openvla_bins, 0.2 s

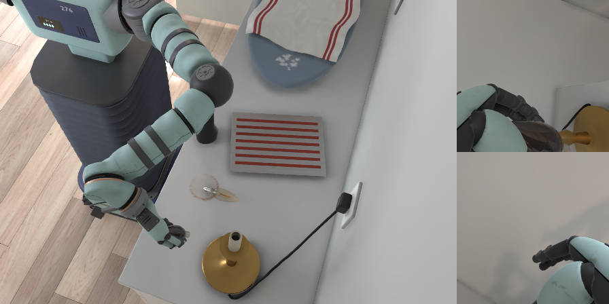R -617 -208 861, 83 51 -21, -55 80 -24, 81, tips 13 -10 103, 18 89 104, 3 90 105. L -119 177 948, 42 26 87, -58 -66 48, 26, tips 12 -19 104, 20 -58 105, 5 -58 105. Camera 1145, 4 -47 -88

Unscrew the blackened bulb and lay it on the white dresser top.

128 128 128 128 128 128 255 128 128 128 128 128 128 128 128 128 122 137 147 137 147 146 36 128 128 128 128 128 128 128 128 128
